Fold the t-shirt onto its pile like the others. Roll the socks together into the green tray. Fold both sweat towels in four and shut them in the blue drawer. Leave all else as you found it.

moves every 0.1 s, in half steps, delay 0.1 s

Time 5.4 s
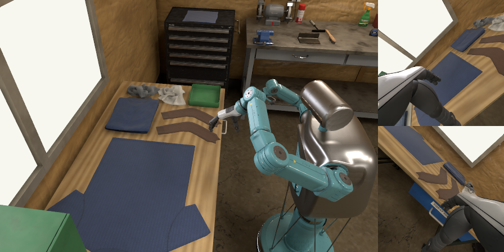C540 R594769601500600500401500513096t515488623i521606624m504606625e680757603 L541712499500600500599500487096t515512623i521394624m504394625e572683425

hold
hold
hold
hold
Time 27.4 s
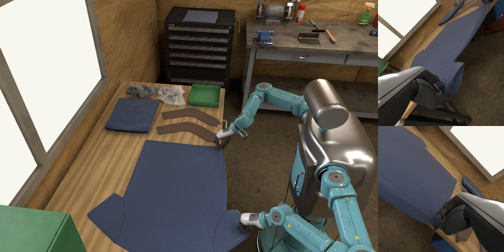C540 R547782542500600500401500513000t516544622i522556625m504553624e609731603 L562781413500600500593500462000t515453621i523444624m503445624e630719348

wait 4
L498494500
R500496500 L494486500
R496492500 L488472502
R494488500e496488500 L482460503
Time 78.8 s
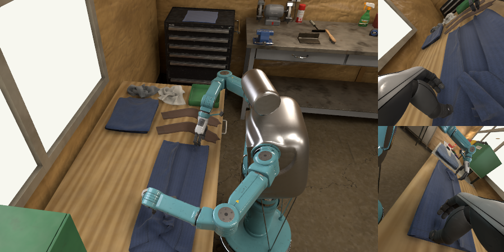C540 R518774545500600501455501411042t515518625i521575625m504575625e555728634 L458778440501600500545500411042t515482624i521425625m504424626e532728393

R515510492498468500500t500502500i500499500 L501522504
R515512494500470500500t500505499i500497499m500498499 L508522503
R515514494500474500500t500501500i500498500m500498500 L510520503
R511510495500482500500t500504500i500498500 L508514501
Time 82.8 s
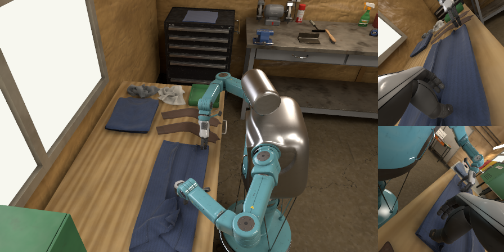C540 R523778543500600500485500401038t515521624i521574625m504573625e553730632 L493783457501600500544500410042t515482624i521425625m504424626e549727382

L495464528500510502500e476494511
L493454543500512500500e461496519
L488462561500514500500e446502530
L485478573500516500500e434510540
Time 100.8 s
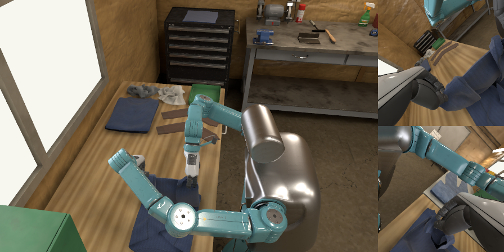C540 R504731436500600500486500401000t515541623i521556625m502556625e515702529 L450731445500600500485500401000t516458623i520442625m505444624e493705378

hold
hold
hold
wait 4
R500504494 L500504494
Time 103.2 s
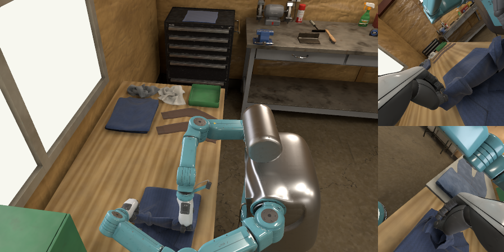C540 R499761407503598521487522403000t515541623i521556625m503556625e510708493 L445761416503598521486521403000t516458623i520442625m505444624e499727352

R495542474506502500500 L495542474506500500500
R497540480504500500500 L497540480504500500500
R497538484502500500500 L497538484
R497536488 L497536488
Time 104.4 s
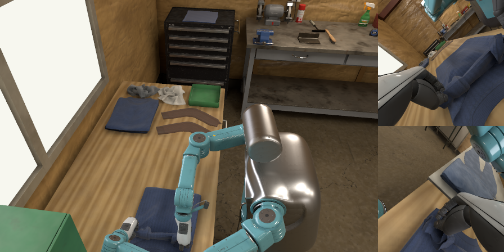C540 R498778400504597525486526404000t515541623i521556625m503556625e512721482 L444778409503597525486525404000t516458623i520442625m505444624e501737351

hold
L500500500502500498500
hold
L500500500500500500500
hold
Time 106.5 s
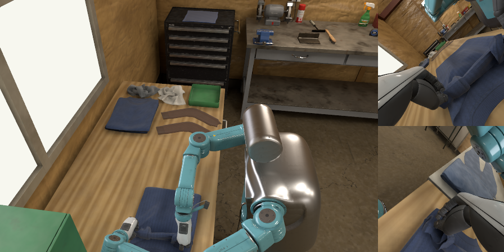C540 R498778400504597525486525404000t516541623i522556625m503556625e512721482 L444778409504597525486526404000t516458623i520442625m505444624e501737351

R500502498496500500500t499494500i498503500m501503500 L500500500496500500500t499506501i500499500m500497501
R500500500494500500500t499493502i495504501m500503501 L500500500494500500500t498507501
R500502500494500500500t500488502i497508501m500507501 L500502498494500500500t498511501i499495500m500494500
R498502500494500502500t500493501i499505500m500504500 L498502500496500500500t498508501i500497500m500497500
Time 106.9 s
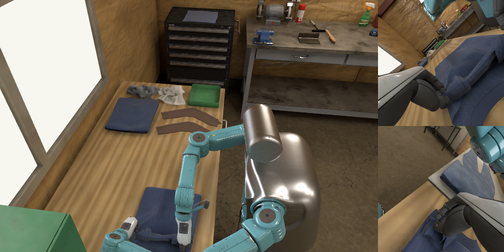C540 R498778400503598522486522403006t515537624i522558625m504558625e511722483 L444778409503598522486522403008t516464624i521441625m505441625e501736351

R498502500496500502500t500493500i500506500m500506500 L498502500496500500500t499506500i500495500m500495500
R500502500496500500500t500499500i501501500m500501500 L500502498494500500500t500502500i500497500
R500502500494500500500t500495500i500505500m500505500 L500502498494500502500t501504500i500495500m500495500
R500502498494500500500t500498500i500502500m500502500 L500500498494500502500t501502500i500497500m500497500
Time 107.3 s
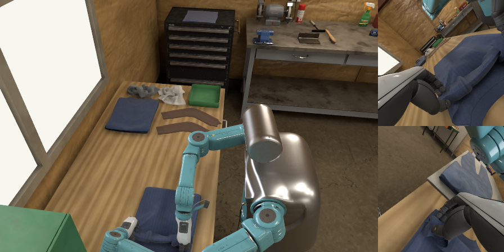C540 R498779400503598518486518403019t515530625i521563626m504563625e511723485 L443779408503598518486518403020t515471624i521436625m504436625e501735352

R500502500494500500500t500494500i500506500m500506500 L500500500496500500500t500505500i500495500m500495500
R500502500t500499500i500502500m500502500 L500502500496500500500t500502500i500498500m500498500
R500502500496500500500t500494500i500506500m500506500 L500502500494500500500t500506500i500495500m500495500
R500502498494500500500t500499500i500501500m500501500 L500500498494500500500t500503500i500498500m500498500
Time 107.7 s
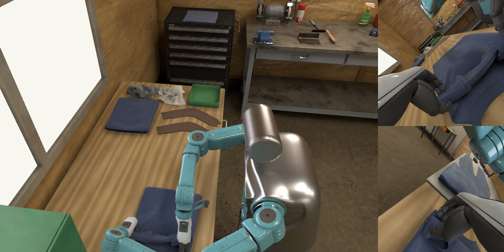C540 R498779400502599515486515402028t515526625i521568625m504568625e510724487 L443779408502599515486515402029t515475624i521431625m504431625e500735352

R498502498494500500500t500494500i500506500m500506500 L500500500496500500500t500506500i500495500m500495500
R498500500496500500500t500498500i500501500m500501500 L500502500496500500500t500502500i500498500m500497500
R500500500t500495500i500504500m500504500 Lt500504500i500496500m500496500
R500500500498500502500 L500500500498500500500t500502500
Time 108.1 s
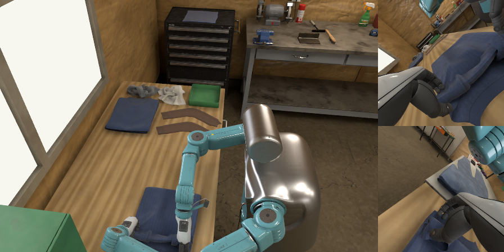C540 R497779399502599511486511402036t515521625i521573626m504573625e510725488 L443779408502599511486512402038t515480624i521427625m504427625e500734352

hold
R500502500500500500500i500501500
hold
hold
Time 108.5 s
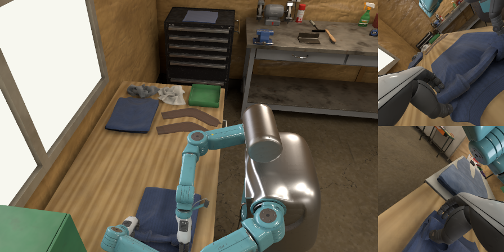C540 R497780399501599511486511402041t515519625i521575626m504575625e510726489 L443779408502599511486511402042t515481624i521425625m504425625e500734352

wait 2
Re500512500
Re504542500
Re512568495
Re518576491
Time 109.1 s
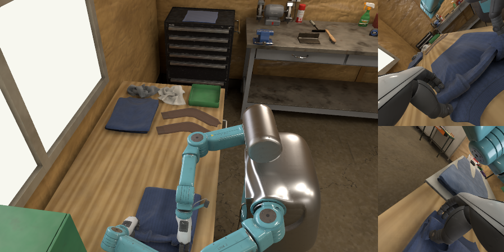C540 R497780399501599511486511402042t515518625i521575626m504575625e510729489 L443779408502599511486511402042t515481624i521425625m504425625e500734352

Re523574485
Re527570478
R500500500e533566474
Re536562468
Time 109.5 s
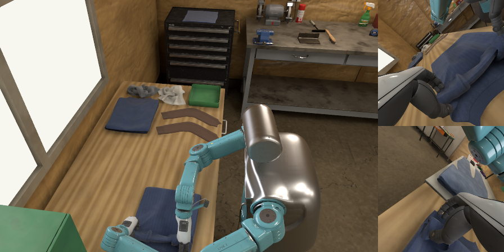C540 R497780399502599510486511402042t515518625i521575626m504575625e515745486 L443779408502599511486511402042t515481624i521425625m504425625e500734352

Re534550470 L500502498
R500502496498500500500 L500502496498500500500
R500504492496500502500 L499504490494500500500
R495506486492500502500e496498506 L499506484490500503500
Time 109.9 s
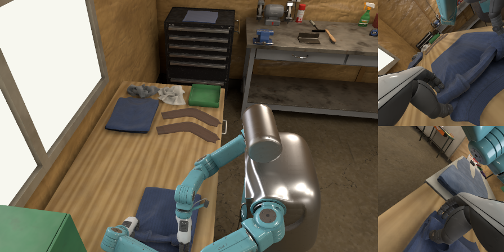C540 R497780399502599510486510402042t515518625i521575626m504575625e521755480 L443780407502599510486511402042t515481624i521425625m504425625e500734352

R495508478488500503500e494494508 L499510476488500503500
R492508472488500501500e494490504 L496510470488500503500
R494506468490500501500e494486496 L496508466490500503500
R494504466e491476488 L498506464
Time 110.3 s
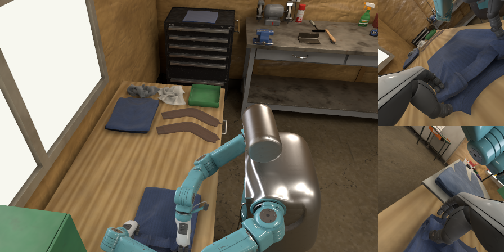C540 R496781394501600503486503401042t515518625i521575626m504575625e520754481 L443781403501600503486503401042t515481624i521425625m504425625e500733351

R494502466496500500500e491470482 L498502462
R492502464e493466478 L496500462
R496500464498498500500e491458476 L496502464
R498500466e481434483 L496502468
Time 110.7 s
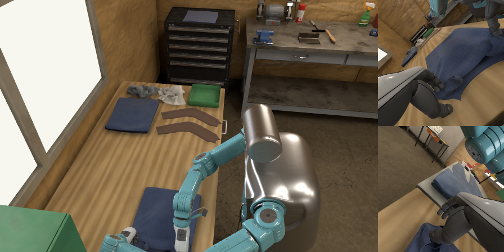C540 R495782387500600500486500401042t515518625i521575626m504575625e519748478 L442782395500600501486501401042t515481624i521425625m504425625e502733348

R495498474e477418491 L498500472
R491500488500502502500e482426497 L499498482
R496500496e490450501 L497500490
R500500498498502500500e494474502
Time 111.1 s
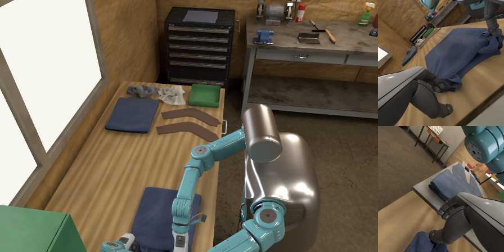C540 R494782382500600500486500401042t515518625i521575626m504575625e515733475 L442782389500600501486501401042t515481624i521425625m504425625e502732347

L500500500
hold
hold
hold
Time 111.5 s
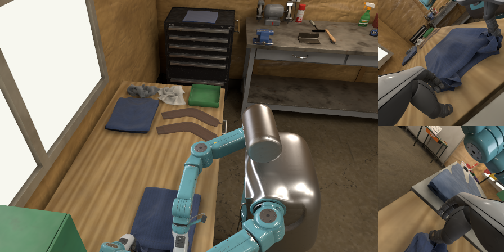C540 R494782381500600499485499401042t515518625i521575626m504575625e514730475 L442782389500600500486500401042t515481624i521425625m504425625e502732347

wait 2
L500492498
L502484496
L502486496
hold
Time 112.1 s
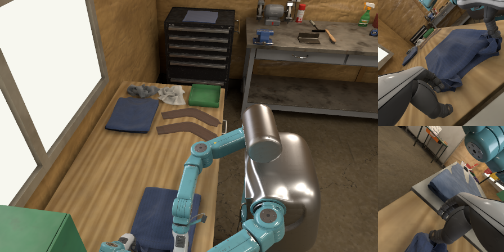C540 R494782382500600499485499401042t515518625i521575626m504575625e514730475 L442780388500600500486500401042t515481624i521425625m504425625e502732346

hold
hold
L506500504t500495500i500504500m500505500
L515502509
L527504515t500495500i500504500m500505500e513498477
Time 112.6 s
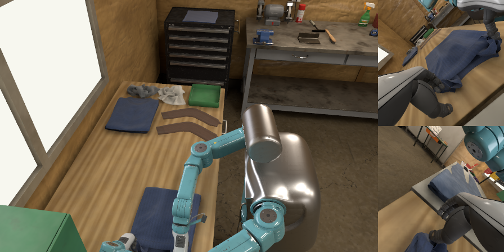C540 R494782382500600499485499401042t515518625i521575626m504575625e514730475 L443780388500600500486500401038t515479624i521427625m504427625e503731346

L537506522t500497500m500501500
L545506524t501486497i500508499m500504499
L551508523t500499500i500501500m500501500
L551506519t501491498i500506499m500504499
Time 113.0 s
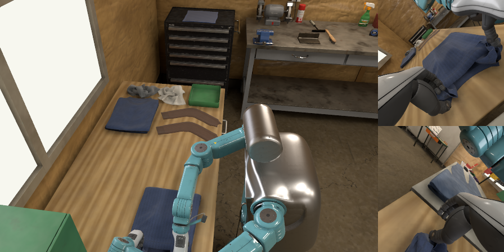C540 R494782381500600499486499401042t515518625i521575626m504575625e515730475 L451781393500600500486500401023t515470623i521433625m504431625e507732340

L549506515t500507502i500498501m500499501
L543504512t500506501
L539504510
L534504506
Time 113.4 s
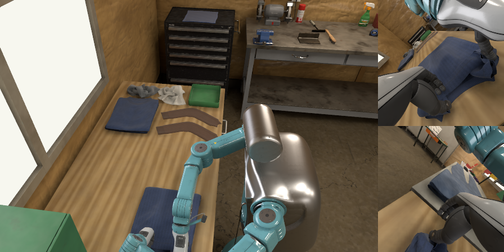C540 R494782381500600499485499401042t515518625i521575626m504575625e515730475 L460782396500600500486500401028t515474624i521432626m504431625e512733334

L532504504
L526504503
L520502501
L516502499
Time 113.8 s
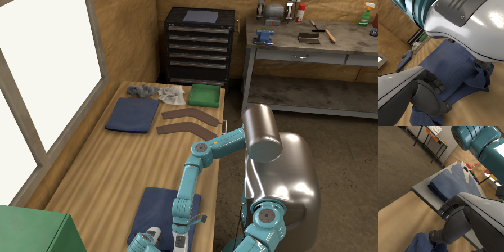C540 R494782381500600499485499401042t515518625i521575626m504575625e515730475 L467783397500600500486500401030t515476624i521431626m504431626e515733330

L512502499
L506502498
L502500494
L499500486
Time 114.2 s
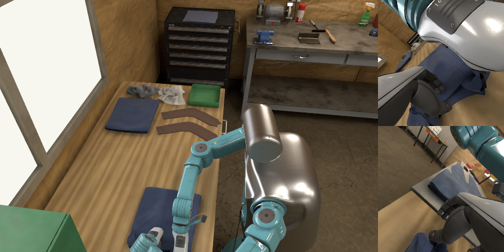C540 R494782382500600499485499401042t515518625i521575626m504575625e515730475 L469783396500600500486500401030t515476624i521431626m504431626e517733328

L497500476e506490492
L496498466
L494498458
L494498456
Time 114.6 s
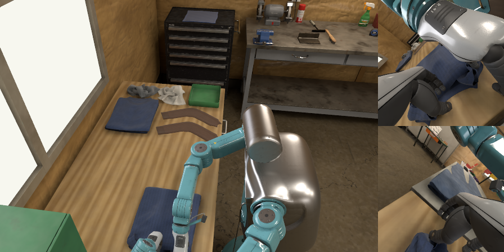C540 R494782382500600499485499401042t515518625i521575626m504575625e514730475 L468783391500600500486500401030t515476624i521431626m504431626e518732327

L494498462
L496498472
L497500482
hold
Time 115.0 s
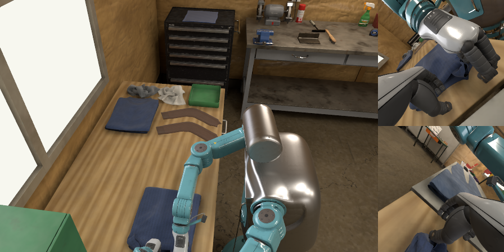C540 R494782381500600499485499401042t515518625i521575626m504575625e514730475 L467783384500600501486501401030t515476624i521431626m504431626e521731324

hold
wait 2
R506492502 L500492500
R512482503 L500482500
R520466507 L498466500
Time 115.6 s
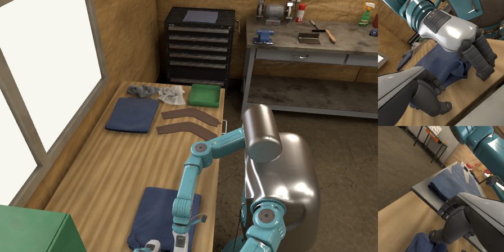C540 R494781382500600499485499401042t515518625i521575626m504575625e514730475 L467782383500600500486500401030t515476624i521431626m504431626e521731324

R527456515 L498458502
R522460529 L499464510
R513470545 L501474522
R506476564 L504482540
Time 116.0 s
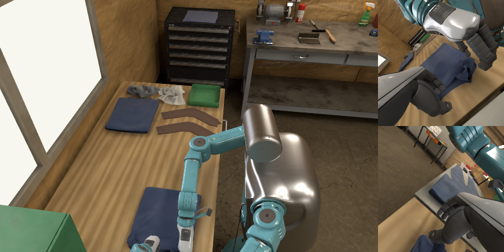C540 R499774385499600499485499401042t515518625i521575626m504575625e512725481 L467775384500600501486500401030t515476624i521431626m504431626e521729324

R502480578e484484577 L507486556
R503486586 L508490568
R503490588 L508492570e471496526
R503494586 L508498564
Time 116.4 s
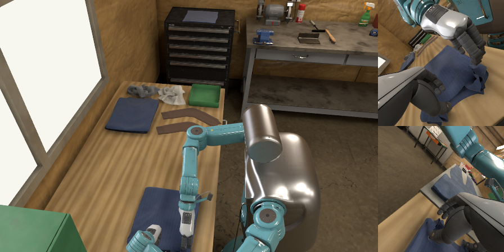C540 R500769400499600499485499401042t515518625i521575626m504575625e509722496 L468772394500600500486500401030t515476624i521431626m504431626e517729328

R503498584 L509502556500500500500
R502500580 L509508554
R502500580 L509512554
R502500580e516496573 L509518548
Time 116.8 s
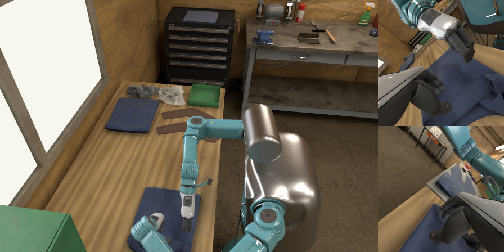C540 R500769418499600499485499401042t515518625i521575626m504575625e510723514 L470772407500600500486500401030t515476624i521431626m504431626e512729333

R502500580 L508520540
R502500578 L505524526
R502502578 L505526514
R504504570 L504532502
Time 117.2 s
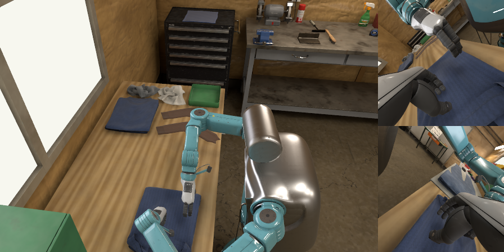C540 R501769435499600499485499401042t515518625i521575626m504575625e514723530 L471776415500600500486500401030t515476624i521431626m504431626e509732337

R503506560 L502532494
R504506544 L500526492
R502504528 L500518492e504498496
R501502512
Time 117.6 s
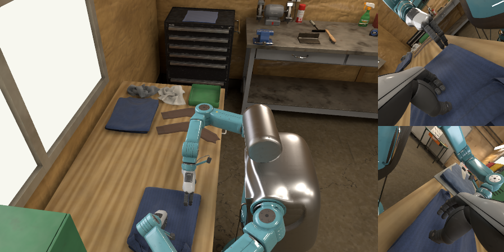C540 R502770447500600499485499401042t515518625i521575626m504575625e520725542 L472782415500600500486500401030t515476624i521431626m504431626e510734336

hold
hold
hold
hold
L500500496m499500499
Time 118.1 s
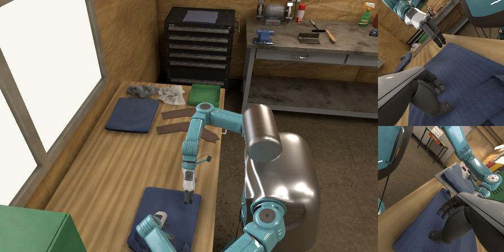C540 R502770449500600499485499401042t515518625i521575626m504575625e521725543 L472783414500600500486500401030t515476624i521431626m504431626e510734336

L499502490
L497502482
L497500476
L496500470m501500501
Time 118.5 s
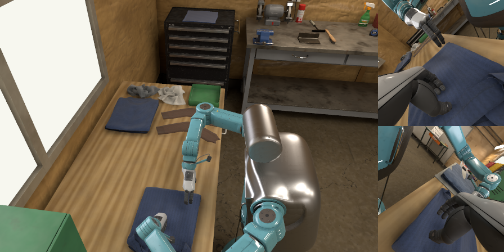C540 R502770449500600499485499401042t515518625i521575626m504575625e521725543 L471784412500600500486500401030t515476624i521431626m503431625e511734335

L494500464
L494500462
L494500462
L494502462
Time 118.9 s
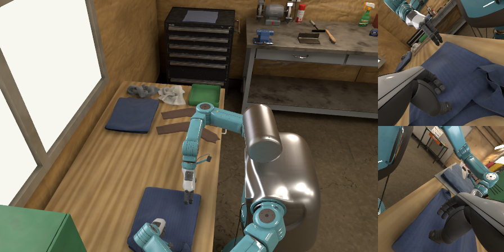C540 R502770449500600499485499401042t515518625i521575626m504575625e521725543 L470783405500600500486500401030t515476624i521431626m504430626e514733332

L494500464
L496500464
L494500462
L494500462
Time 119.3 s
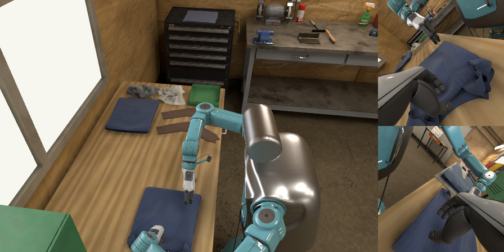C540 R502770449500600499485499401042t515518625i521575626m504575625e521725543 L469784398500600500486500401030t515476624i521431626m504430626e517733329

L496500464
L496498462
L494498462
L494498466
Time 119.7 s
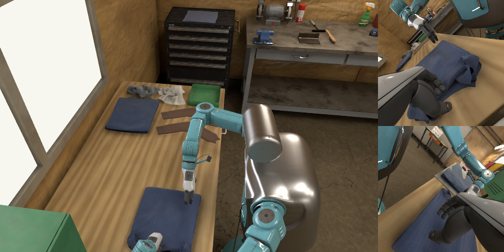C540 R502770449500600499485499401042t515518625i521575626m504575625e521725543 L468783390500600500486500401030t515476624i521431626m504430626e519732326

L496500472
L497500480
L497500488
hold
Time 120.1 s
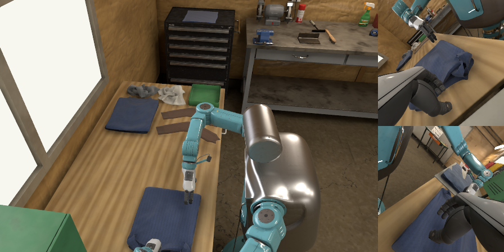C540 R502770449500600499485499401042t515518625i521575626m504575625e521725543 L467783384500600500486500401030t515476624i521431626m504430626e521732325

hold
hold
L500490500
L498480500
R498498502 L496464502e496482500
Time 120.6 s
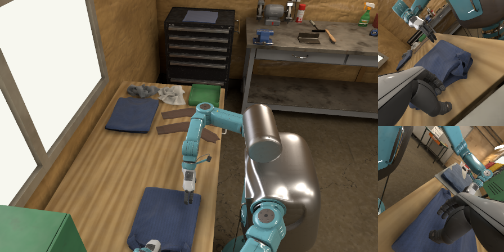C540 R502770449500600499485499401042t515518625i521575626m504575625e521725543 L467783383500600500486500401030t515476624i521431626m504430626e521732324

R498496504 L496454506
R498498506 L497458514
R498498506500500502500 L495472524500500502500i500499500
R498498506502500506500 L494482538500500508500
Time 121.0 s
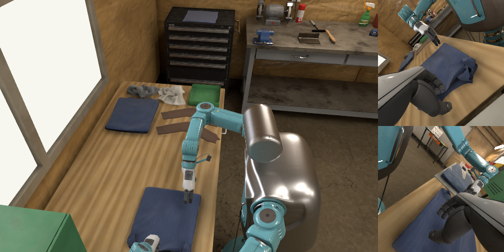C540 R501769450500600499485499401042t515518625i521575626m504575625e521724544 L466774385500600500486500401030t515476624i521431626m504430626e520728325

R498498508503500510500t500501500 L495484554503500514500t500501500i500498500m500499500
R501500510503500514500 L496488572503500520500
R501500510503498518500i500499500m500499500 L497490586503500524500t500502500i500498500m500498500
R501500510503498520500 L497492598503500526500e475500523
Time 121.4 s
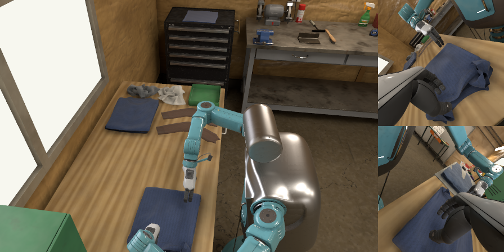C540 R501769451493600501485500401041t515519625i521575626m504575625e522723545 L465771395491600501486500401032t515477624i521429626m504430626e517729327

R501498510503500522500t500502500e507488510 L500492604506500528500t500502500i500498500m500498500e470500530
R501500510503500524500t500501500 L500496608506500530500i500499500e466504536
R501500510503500524500i500499500 L502496610506500530500t500502500i500499500m500498500e462506544
R501500512505500524500 L502498610504502530500t500501500
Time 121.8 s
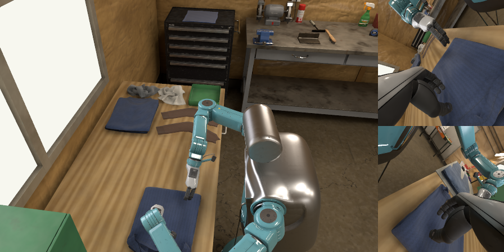C540 R500769453477597503486500401039t515520625i521574626m504574625e524722547 L464770417471596504486500401036t515478624i521427626m504428626e511729333

R501500514505500524500 L504498606504502528500
R499502514503500524500 L505500598505500524500
R499504514501500522500 L505504590503500522500
R497508518495502524500 L505508592501500520500
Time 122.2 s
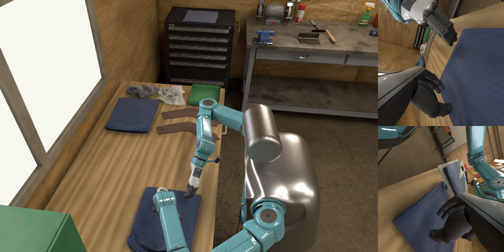C540 R500769456461592506486500401039t515520625i521573625m504574625e525722550 L464769439454588506486500401038t515479624i521427626m504426626e503731345

R495514524490502529500 L507512594497500520500
R495520526484502531500 L509518594495500520500
R495522524482502529500 L509522586495502518500
R495526518485502521500 L506524564497502514500
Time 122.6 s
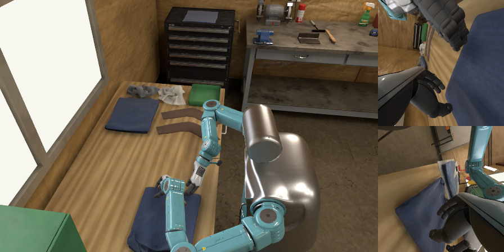C540 R498771461444583500486491401039t515520625i521573625m504574625e533730556 L465771459441581505486496401038t515479624i521427626m504426626e496735362

R495528512491500515500 L502526540498500508500
R496528506496500508500 L501528518498500504500e501510520
R498528502 L498530506e502508506
R500522500 L500522502
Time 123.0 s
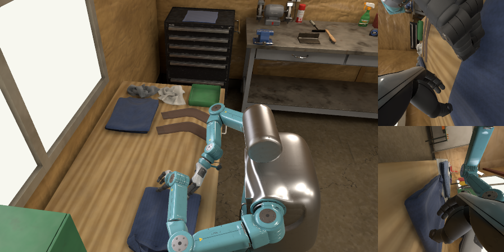C540 R497776463435576495487481403039t515520625i521573625m504574625e541739561 L465776469436577503486493401038t515479624i521427626m504426626e495739372

R500516500 L498516500
hold
L500502498
hold
